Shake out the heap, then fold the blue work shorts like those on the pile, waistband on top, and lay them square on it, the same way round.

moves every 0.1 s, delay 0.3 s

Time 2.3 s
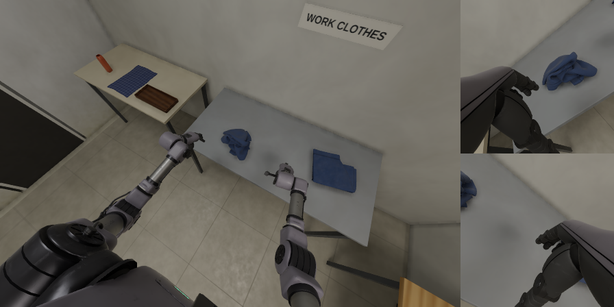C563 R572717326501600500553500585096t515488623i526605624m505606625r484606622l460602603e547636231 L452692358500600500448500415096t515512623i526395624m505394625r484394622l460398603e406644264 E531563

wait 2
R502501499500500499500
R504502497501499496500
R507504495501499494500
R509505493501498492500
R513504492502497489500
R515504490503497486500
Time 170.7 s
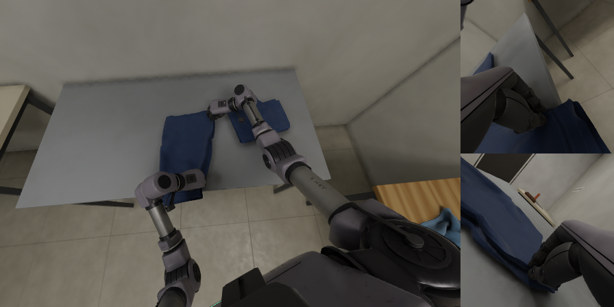C568 R476673369457590508410458490000t514538625i521550625m505549626r489547621l472548610e542621296 L465673281492599511404495473000t514462625i521447626m505448628r489453622l472452609e463651202 E475569

Rt501483500i502518500l496517500 Lt501518500i502483499m500487499r499484500l497484499
Ri502516499m500514500l498509499 Lt500519501i501486500m500488499r499492499
Rt500493501i501507500m500506500r500505500l499506499 Lt500508500i500495500m500494499r500495500l499495499
Ri500502500r500502500 Lt500501500
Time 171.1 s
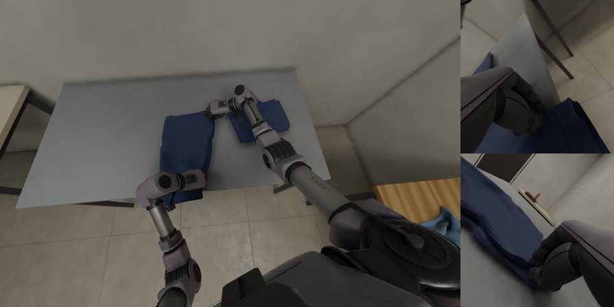C568 R476674369457590508410458490012t515534623i522561626m505561625r488563622l469563610e542621296 L465674281492599511404495473013t515465623i522438625m505437626r488437622l468436611e463651202 E475569

Ri500499500 Lr500497500
hold
hold
R506496500t500499500i500501500m500501500r500502500l500501500 L501491500t500503500i500497500m500497500r500497500l499497500
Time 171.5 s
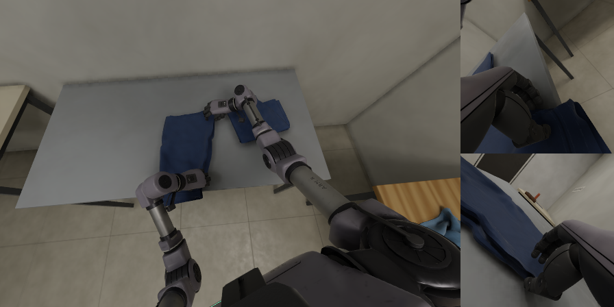C568 R476674369457590508410458490033t515523625i523571625m505570625r487571622l467571609e542621296 L465674281492599511404495473033t515477624i523429625m505429625r487430622l467429609e463651202 E475569

R513491499t500495500i500505500m500505500r500505500l499505500 L502482500t500506500i501494500m500494500r499493500l499494500
R516482498t500494500i501506500m500506500r499506500l499506500 L501478500501497498500l499494500
R516474496 L499476499502493496500
R515467492 L494476497503490494500
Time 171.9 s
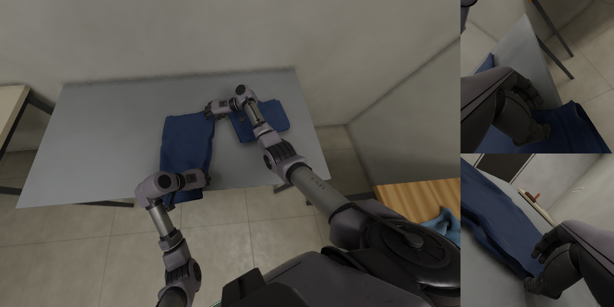C568 R479672369457590509410458490035t515522625i523572625m505572625r487572622l467573609e544624295 L466670281492599511404495473037t515479624i523427625m505427625r487427622l466426609e464651203 E475569

R515465488 L491478495504487493500
R515471485499502500500 L488481493504486492500
R517479482498505500500 L487484492504486492500
R517485478497506501500 L486488493504486492500
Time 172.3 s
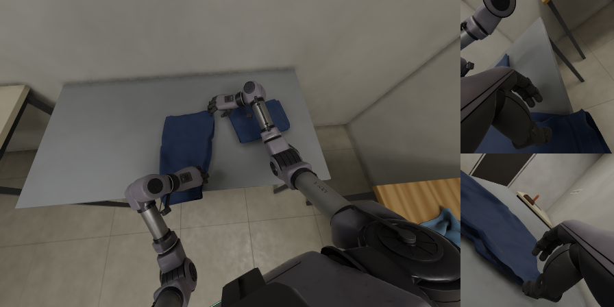C568 R486658366457590509410458490044t515517625i523577625m505577625r487577622l466577609e551630290 L464660280498599515408504460044t515483624i523423625m505423625r487423622l466423609e457651201 E475569

R518486475497507501500 L486490493504486492500
R518487472497507501500 L484492493504486492500
R518488469497506500500 L482492494504486492500
R519490465497506500500 L480493494504486492500
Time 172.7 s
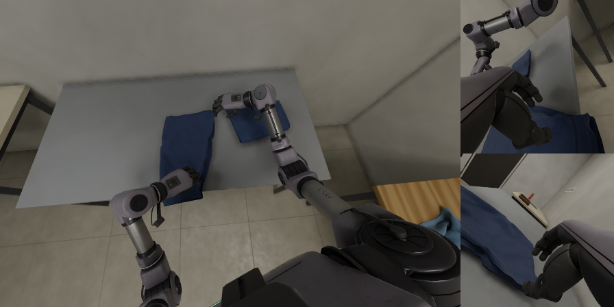C568 R493650357458590510409457500044t515517625i523577625m505577625r487577622l466577609e560638281 L459653278506598521420518442044t515483624i523423625m505423625r487423622l466423609e445651190 E475569

R519491462497507501500 L479494493504486492500
R520493458496507501500 L478495492504486492500
R519495455496506500500 L477496492504486493500
R518496457497505500500 L477497494503487493500
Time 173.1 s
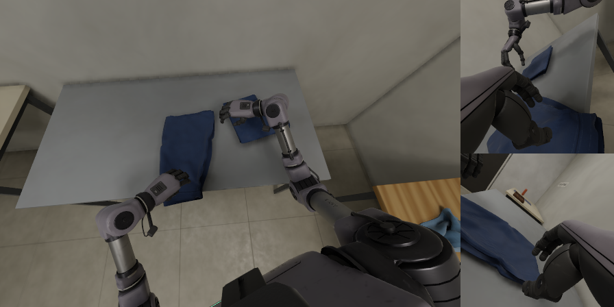C568 R501645342458590511410457511044t515517625i523577625m505577625r487577622l466577609e573644268 L450650275513595528437530429044t515483624i523423625m505423625r487423622l466423609e431646176 E475569

R516497459498505501500 L477498495503488494500
R513499468498504500500 L482500496503491496500
R509500476498502500500 L487501497502493497500
R505500488499501500500 L493501499
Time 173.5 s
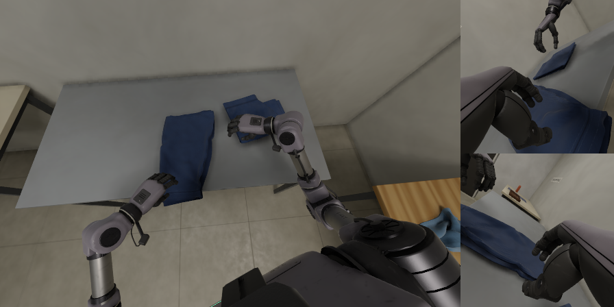C568 R509643323459590511412457521044t515517625i523577625m505577625r487577622l466577609e588647253 L441648273517592536455539420044t515483624i523423625m505423625r487423622l466423609e419637162 E475569

hold
L500500500500500500500
hold
hold
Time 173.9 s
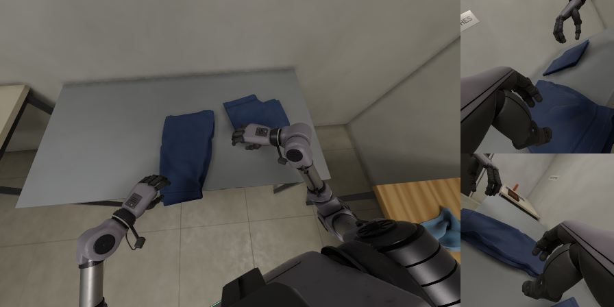C568 R512643316459591511413458524044t515517625i523577625m505577625r487577622l466577609e593646247 L437648272518591538461542418044t515483624i523423625m505423625r487423622l466423609e416633158 E475569

B498506496
B495517490
R498500498 B492530483
B489541477
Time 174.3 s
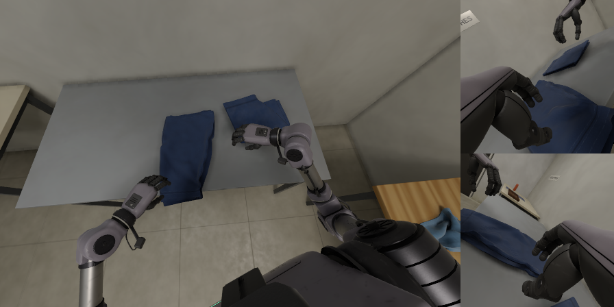C568 R512643316459591511412458524044t515517625i523577625m505577625r487577622l466577609e593646247 L438648272518591538461542418044t515483624i523423625m505423625r487423622l466423609e416633158 E475569

B487549472
B485556468
B484559465
B484562463
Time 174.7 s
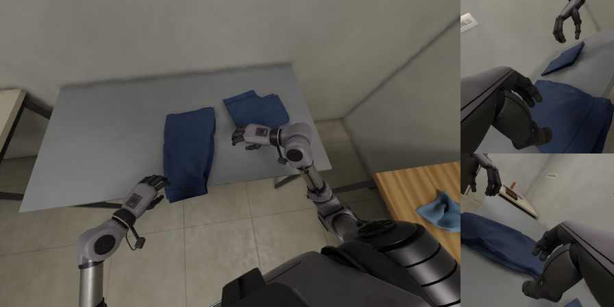C568 R512643316459591511412458524044t515517625i523577625m505577625r487577622l466577609e593646247 L437648272518591538461542418044t515483624i523423625m505423625r487423622l466423609e416633158 E475569

B484560465
B485558467
B486552470
B489544474
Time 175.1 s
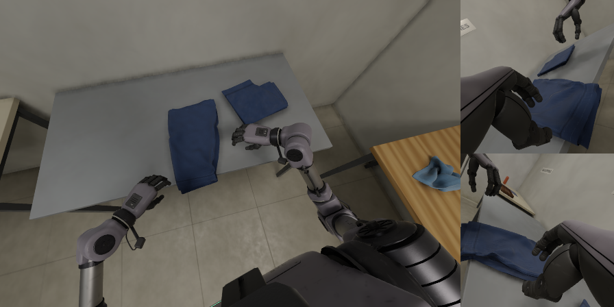C568 R512643316459591511413458524044t515517625i523577625m505577625r487577622l466577609e593646247 L437648272518591538461542418044t515483624i523423625m505423625r487423622l466423609e416633158 E475569

B491533481
B494522487
L502500502 B497510494
hold
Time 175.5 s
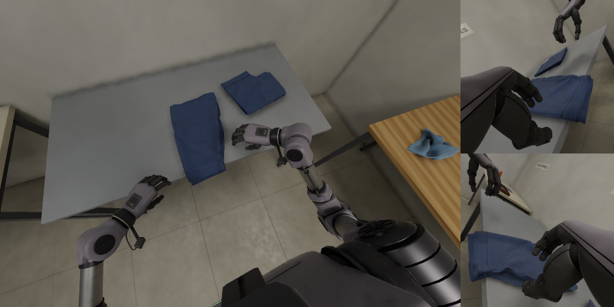C569 R512643316459591511413458524044t515517625i523577625m505577625r487577622l466577609e593646247 L437648271518591538461542418044t515483624i523423625m505423625r487423622l466423609e416633158 E475569

hold
hold
hold
hold
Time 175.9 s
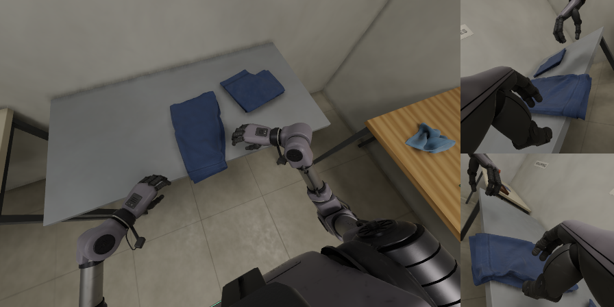C568 R512643316459591511412458524044t515517625i523577625m505577625r487577622l466577609e593646247 L437648272518591538461542418044t515483624i523423625m505423625r487423622l466423609e416633158 E475569

hold
hold
E513498
E537494
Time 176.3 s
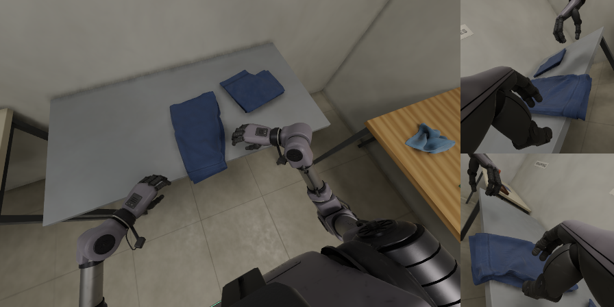C568 R512643316459591511412458524044t515517625i523577625m505577625r487577622l466577609e593646247 L437648272518591538461542418044t515483624i523423625m505423625r487423622l466423609e416633158 E475569

E560491
E566490
E550492
hold
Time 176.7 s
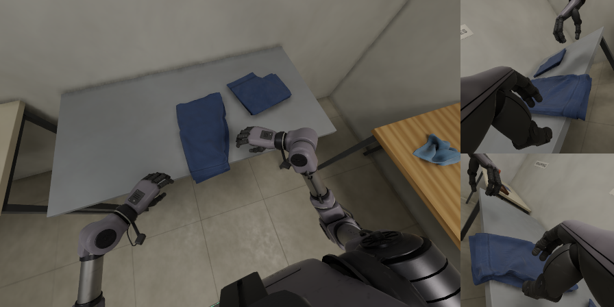C567 R522643314461591516416458534044t515517625i523577625m505577625r487577622l466577609e593646235 L442648279522591536452542423044t515483624i523423625m505423625r487423622l466423609e407634168 E482568

hold
hold
hold
hold
